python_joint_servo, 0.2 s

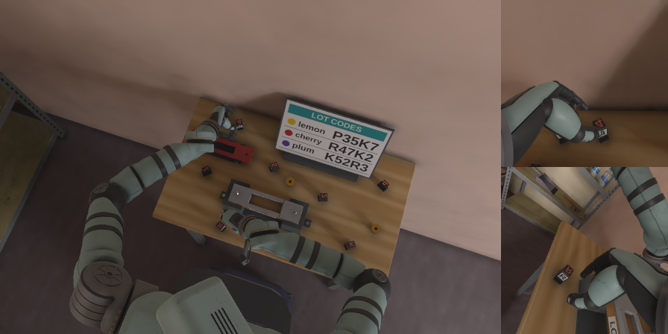R joints 42 24 -72 110 50 -66 42, 302 80 914, -1 6 -100, 39 92 6, 20, tips 13 16 105, 13 62 105, 5 37 62. L joints 40 36 -49 75 28 -48 110, 614 180 912, 31 -46 -83, -87 -49 -5, 21, tips 13 -16 105, 13 -63 105, 5 -36 62. Torso joints 368. Base. Camera 101 -62 2256, 27 10 -96, 32 -95 -1
right.servo_j([0.740, 0.415, -1.252, 1.916, 0.876, -1.152, 0.725])
right.gripper.move(0.020)
right.move_thumb(0.013, 0.016, 0.105)
right.move_index(0.013, 0.062, 0.105)
right.move_middle(0.005, 0.037, 0.062)
left.servo_j([0.704, 0.620, -0.850, 1.307, 0.484, -0.843, 1.918])
left.gripper.move(0.021)
left.move_thumb(0.013, -0.016, 0.105)
left.move_index(0.013, -0.063, 0.105)
left.move_middle(0.005, -0.036, 0.062)
torso.move(0.368)
base.move(0.000, 0.000, 0.000)

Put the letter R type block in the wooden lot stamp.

right.servo_j([0.778, 0.408, -1.238, 1.825, 1.056, -1.030, 0.632])
right.gripper.move(0.021)
right.move_index(0.013, 0.063, 0.106)
right.move_middle(0.005, 0.036, 0.063)
left.move_index(0.013, -0.063, 0.106)
left.move_middle(0.005, -0.036, 0.063)
